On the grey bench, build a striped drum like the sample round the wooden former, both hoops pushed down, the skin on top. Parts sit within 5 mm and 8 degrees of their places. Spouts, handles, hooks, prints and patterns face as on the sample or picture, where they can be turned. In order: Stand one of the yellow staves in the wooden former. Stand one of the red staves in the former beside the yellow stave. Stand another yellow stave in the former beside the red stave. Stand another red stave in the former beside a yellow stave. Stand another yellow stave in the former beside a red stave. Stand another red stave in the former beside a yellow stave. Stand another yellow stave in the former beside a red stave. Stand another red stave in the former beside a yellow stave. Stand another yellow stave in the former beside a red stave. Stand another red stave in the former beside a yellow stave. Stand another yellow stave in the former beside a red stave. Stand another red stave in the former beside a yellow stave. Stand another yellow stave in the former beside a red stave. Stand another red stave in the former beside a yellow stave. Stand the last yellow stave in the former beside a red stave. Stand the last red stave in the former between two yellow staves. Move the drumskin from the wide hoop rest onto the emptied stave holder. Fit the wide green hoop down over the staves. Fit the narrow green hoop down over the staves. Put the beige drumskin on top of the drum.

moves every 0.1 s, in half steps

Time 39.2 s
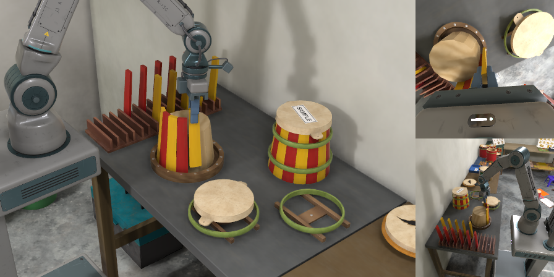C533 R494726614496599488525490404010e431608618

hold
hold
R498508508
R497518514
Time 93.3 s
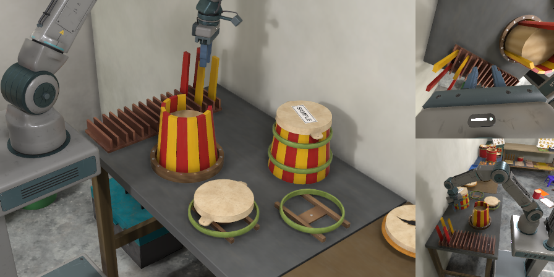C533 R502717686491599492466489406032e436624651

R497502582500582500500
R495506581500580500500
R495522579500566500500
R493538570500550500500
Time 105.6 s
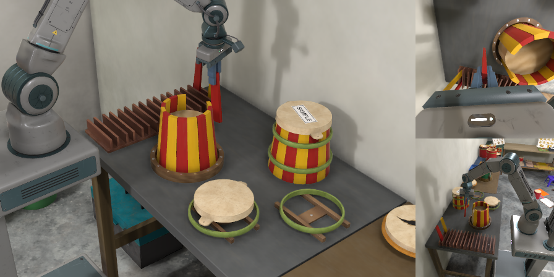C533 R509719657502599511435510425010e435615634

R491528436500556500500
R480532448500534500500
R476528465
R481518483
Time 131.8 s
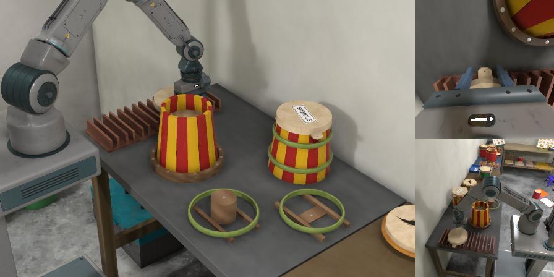C533 R494763685505600492420500440055e435639667

R501420496500498500500
R502392492500494500500
R505374481500488500500
R509372461501480502500
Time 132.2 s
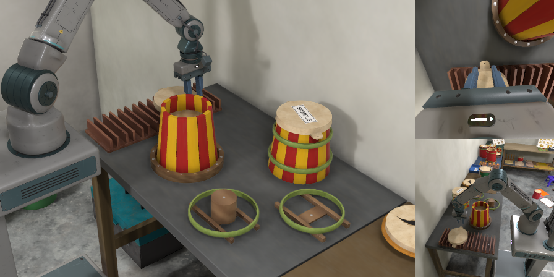C533 R494744683506600493422500437030e429628660

R517384438501470502500
R522398417501462502500
R527420397500460502500
R530440384500460502500
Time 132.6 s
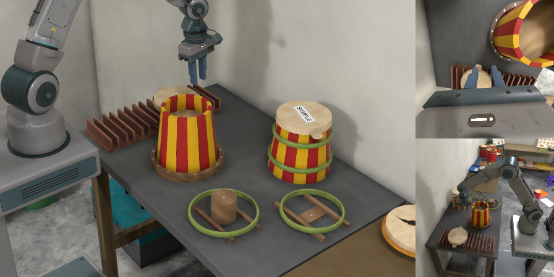C533 R498723668506600495440500420030e426615644

R533464374501460502500
R532482370501458502500
R532496368500458502500
R534504368500458502500
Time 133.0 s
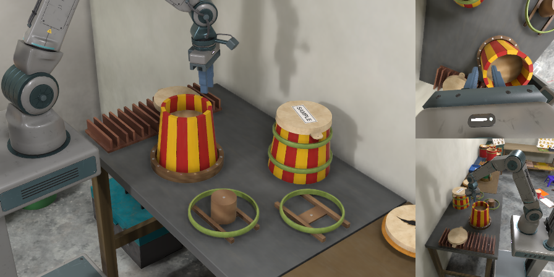C533 R504718642505600498464500407030e429610629

R534514368500458502500
R535520366500458502500
R534526368500458502500
R534530370500460502500
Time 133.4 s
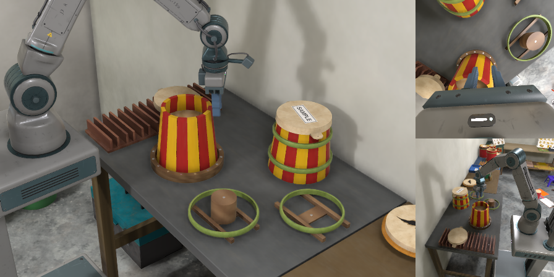C533 R511721615504600500493500400030e437612618

R531534372500460502500
R531536372500458502500
R531540372500458502500
R533544374500458502500
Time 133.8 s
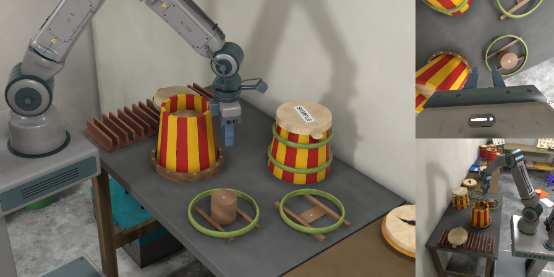C533 R517729590502600501521501402030e448617606

R530550376498458501500
R529556380498458501500
R528568383498462501500
R527578391498466501500
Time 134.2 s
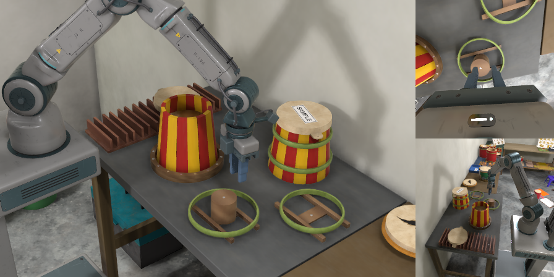C533 R523740565500600500548501412030e459628592

R522590411500474500500
R516592434500482500500
R509580461498490500500
R506558485
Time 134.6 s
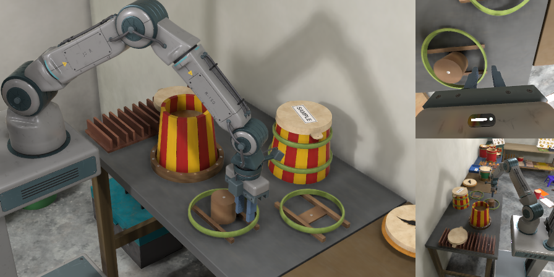C533 R527758551498600500559501420030e468641580

R502530499
R500510502500500498500
R500500500
hold
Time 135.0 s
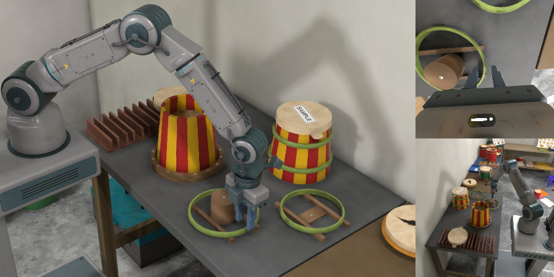C533 R527762550499600500560500420030e469643579

hold
R501512502
R503526503
R503534503
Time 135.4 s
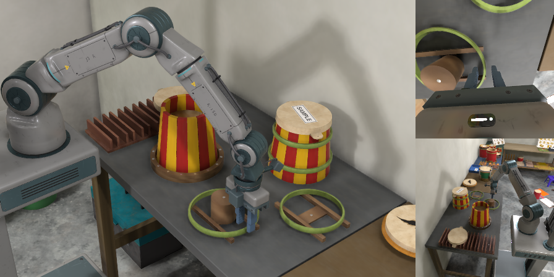C533 R527764551500600500560500420030e470645579

R502530500500500500470
R500516500
hold
hold
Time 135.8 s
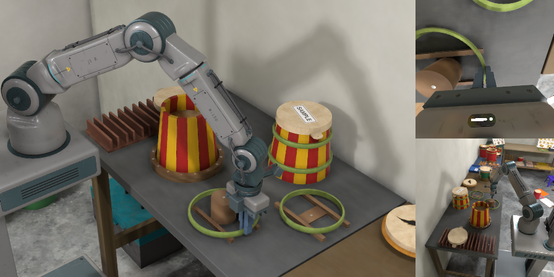C533 R527768551499600500560500420005e471648579

R500498500
R500482502
R500458502
R497426505e478454521
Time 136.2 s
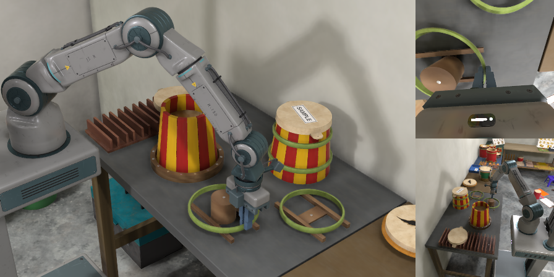C533 R527763551500600500560500420005e470645579

R495400511
R492384525
R485380537
R478386554
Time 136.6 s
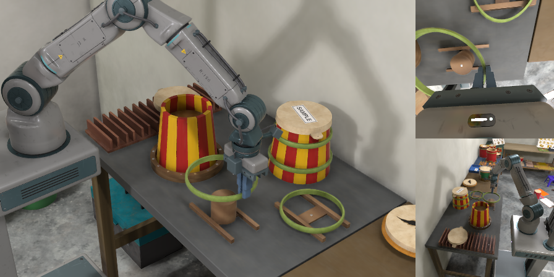C533 R525740557500600500560500420005e462632586

R473394568
R468406581
R463416592
R461432602
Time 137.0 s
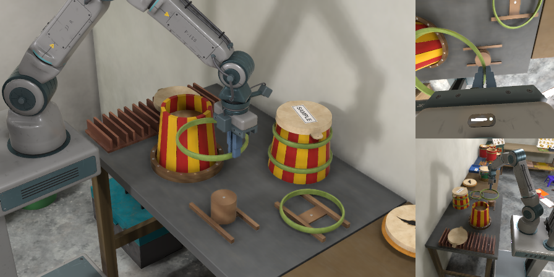C533 R519722573500600500560500420005e449618595

R459444609
R456454613
R455460617
R455472619
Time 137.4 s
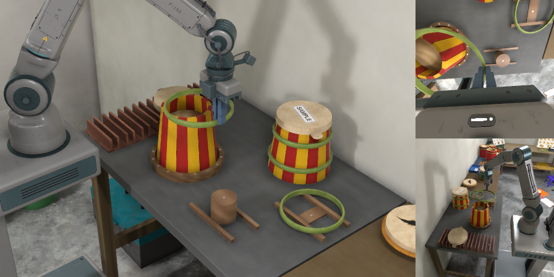C533 R510712596500600500560500420005e436609604

R455486617
R461508600
R471528577
R482540547
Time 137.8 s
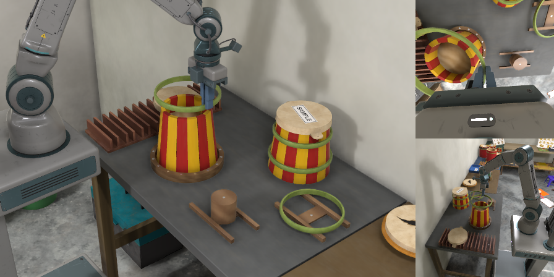C533 R503715614500600500560500420005e430607610

R492540523
R497526505
hold
hold
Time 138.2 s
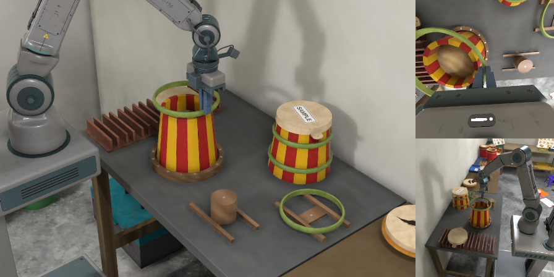C533 R502719616500600500560500420005e432608612

hold
hold
R505516495
R508536492498500500500
R508558494
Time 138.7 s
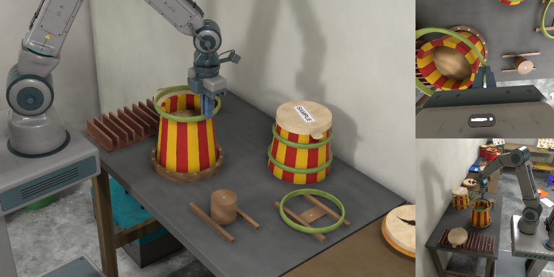C533 R503724615500600499560499420005e434609612

R503566497
R500566500
R500560500
R500548500
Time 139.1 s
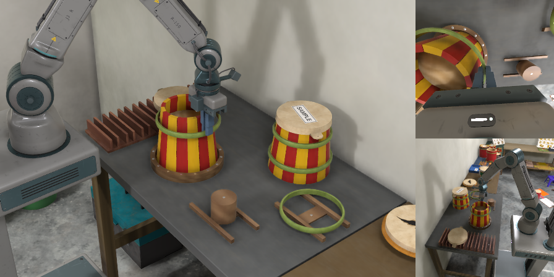C533 R503737615500600499560499420005e442614613

R500534500500500498510
R500518500500500498504
R498504500
R501482496
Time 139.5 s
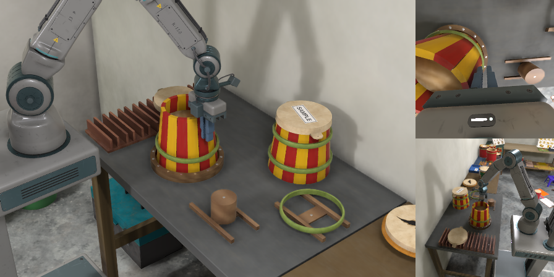C533 R503740615500600499560499420009e445615614

R504456493502504500500
R503424497503514497500
R498400508506526491500
R482390533508544483500
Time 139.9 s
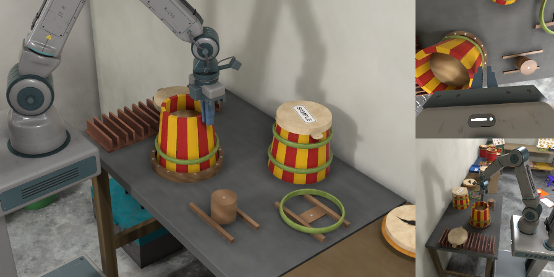C533 R504727615503600501552499415009e436610612

R463398557510558478540
R448422578508564475540
R442444587508562477540
R440462586505558479540
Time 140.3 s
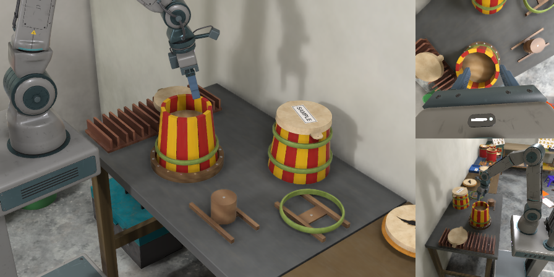C533 R493709630522598501509499400083e413601612

R441472582501556480540
R442482578499554479521
R445492573498552481500
R451512566496550481500
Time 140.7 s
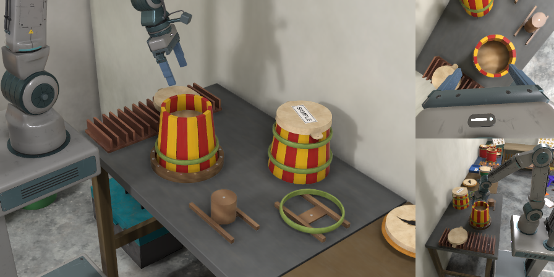C533 R482706646534593489473499404110e403599612

R458548554495552480500
R467584541491558479500
R477612525488564481500
R485624513486564480500
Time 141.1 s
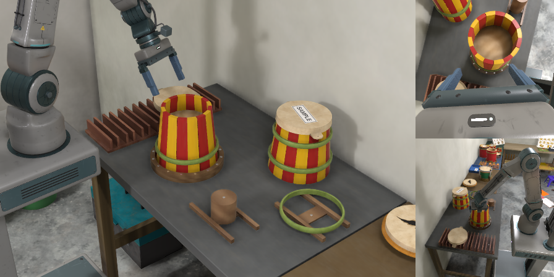C533 R476723653539586467437499422110e410604629

R489622503488554483500
R492610500489542487500
R497584497493524494500
R499558498499510498500
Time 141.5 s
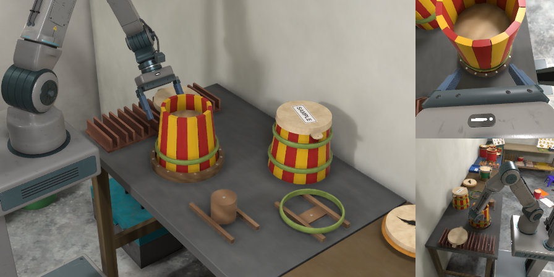C533 R475743653535580452420499440110e419618654

R500528498
hold
hold
hold
R500502498
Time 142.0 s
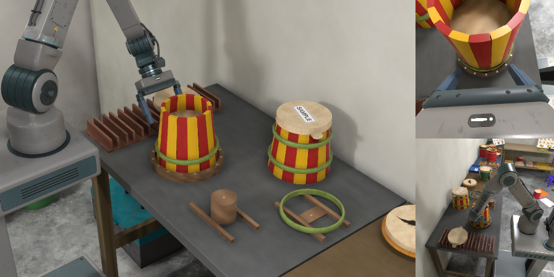C533 R475746653535581453420500440110e420621657

R509514488
R518528476
R518540476
R513542482
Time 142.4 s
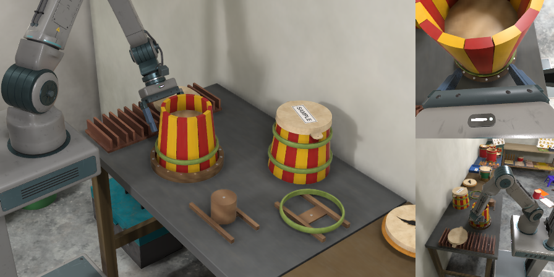C533 R478752649535581452420500440110e423624660

R504538491
R501530496
R500518498
hold
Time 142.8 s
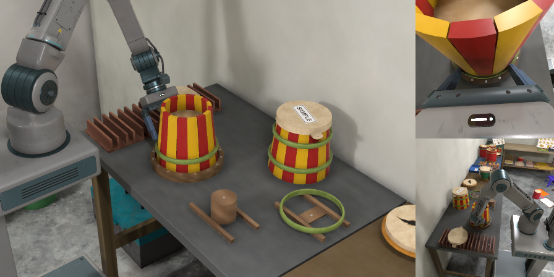C533 R478757648536581453420500440110e424628664

R500500498
hold
hold
R497478503
R494452507501500502500
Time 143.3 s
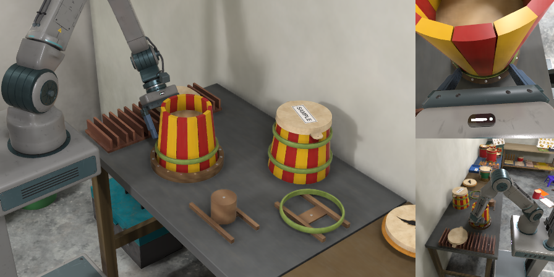C533 R478754649535581453420500440110e424628663

R491416512510500509500
R488394514519500515500
R496378507526502519500
R504378493531500524500
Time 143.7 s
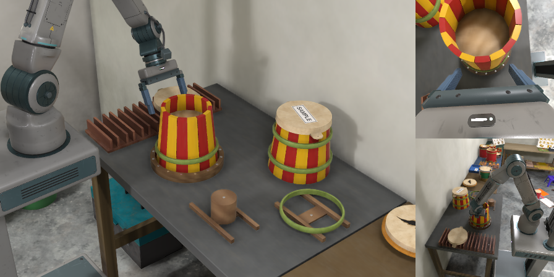C533 R476733651526590464420500440110e420612643

R524388471535500527500
R539404448537500527500
R557434427535500527500
R566464413535500527500
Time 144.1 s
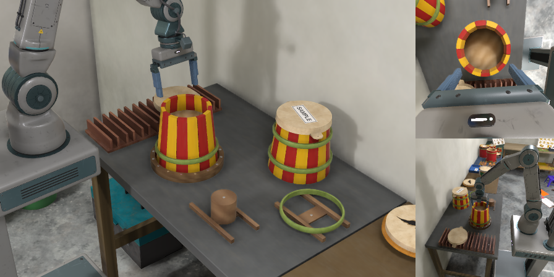C533 R484716640508599488420499440110e416603619

R572494406535500527500
R572516406535500527500
R564546415535498527500
R554572429535498525500e620556449
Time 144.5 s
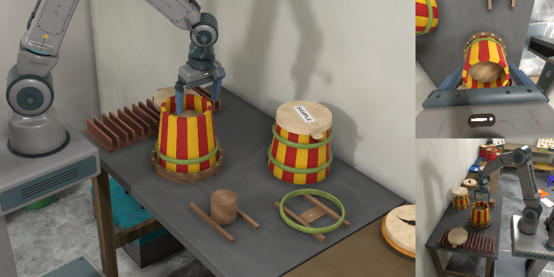C533 R498721622489599512420499440110e432607611

R536598453535500525500
R518614476533500525500
R502618499528500521500
R494612509519500513500
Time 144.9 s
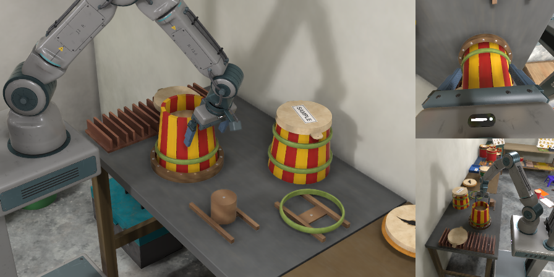C533 R501743618474591533420499440110e455623601

R489586512509500506500
R491560510504500501500
R497540505
R498532501
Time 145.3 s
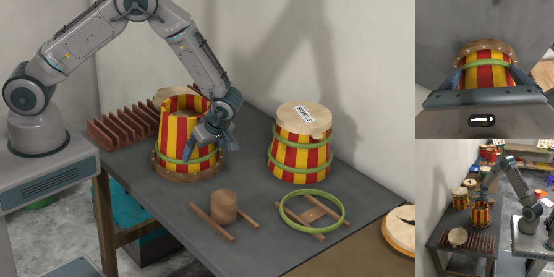C533 R500755619473589536420500440110e463631599

R500518500
hold
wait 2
R500500500
R503492495
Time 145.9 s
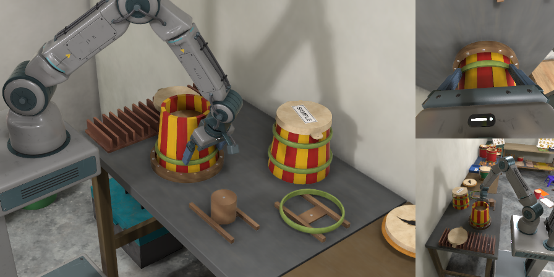C533 R500757619473589536420500440110e464633599

R512476484498500500500
R532462462497500497500
R557458436491500494500
R577464412488500491500
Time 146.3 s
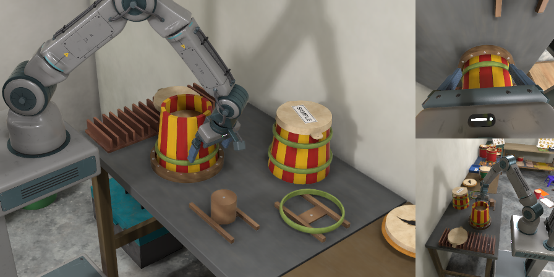C533 R504752615474590534420500440110e463631598

R590474401482500487500
R595484396481500487460
R597492396481500485460
R598496394481500485460
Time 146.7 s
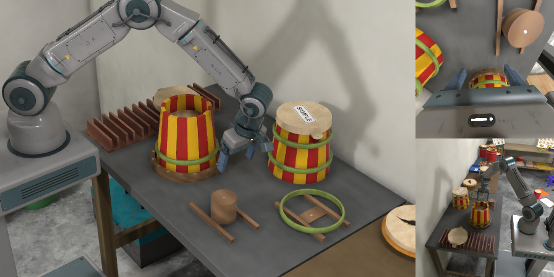C533 R524747592483596522420499440073e467636595

R598500394479500485460
R598508394479500485466
R597518396480500483500
R590534402481500485500
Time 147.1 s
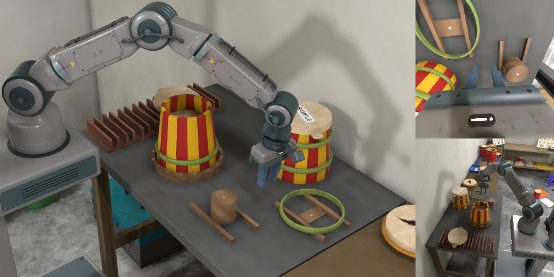C533 R544748571493599508420499440030e474648590

R578554416484502488500
R555564441490500491500
R531560466493500494500
R511542488497500495500
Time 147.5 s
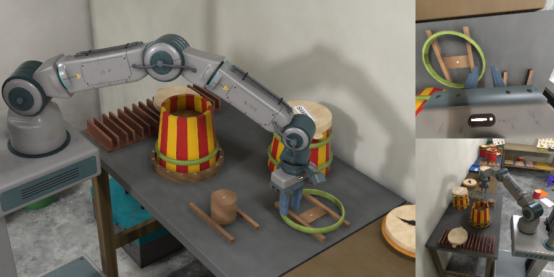C533 R555759558498600500420499440030e480665585

hold
hold
hold
hold
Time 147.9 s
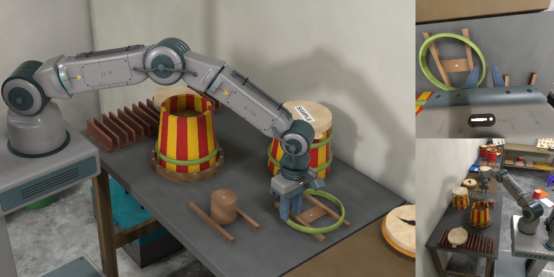C533 R556761558500600500420499440030e481666585

R501514502
R501528502
R500536502
R500530502500500500470
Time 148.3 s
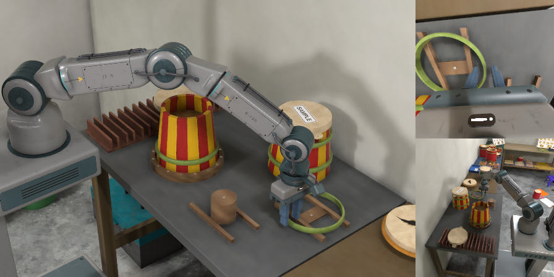C533 R556766558499600500420499440027e481669585

R498518500
hold
hold
R500500500
R500482500
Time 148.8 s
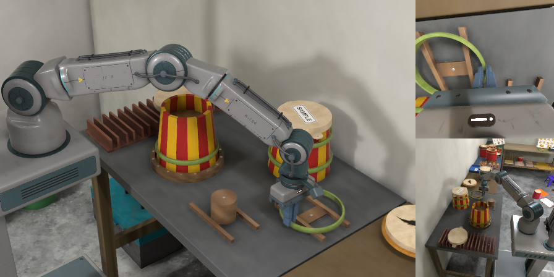C533 R556768558500600500420500440006e482670585

R498460501
R490424508
R477400517
R462386530
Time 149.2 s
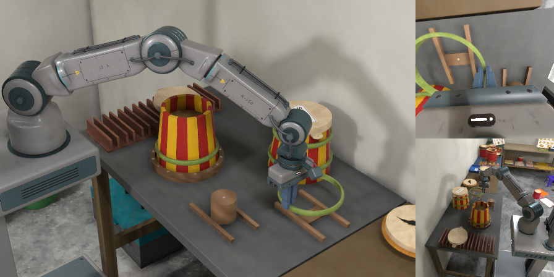C533 R554755560500600500420500440006e479659587

R447388541
R432398551
R422408559
R415420564e423396537
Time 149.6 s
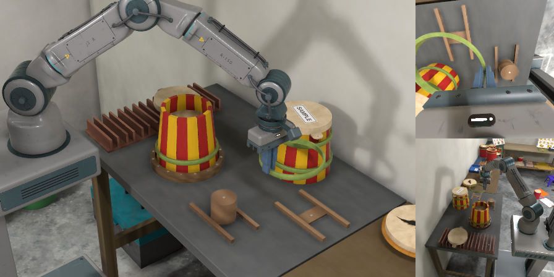C533 R539732571500600500420500440006e467636595

R409430568e417406535
R406438572
R403444575
R401448575
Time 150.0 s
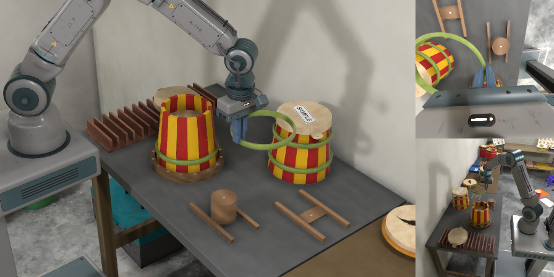C533 R521720585500600500420500440006e449618602

R399454576
R397458576
R397462578
R396468580
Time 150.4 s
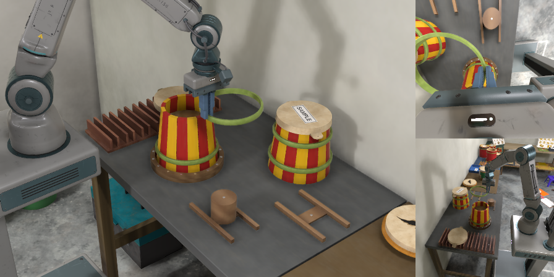C533 R500712600500600500420500440006e429606607

R396474580
R396484582
R397498578
R412522567
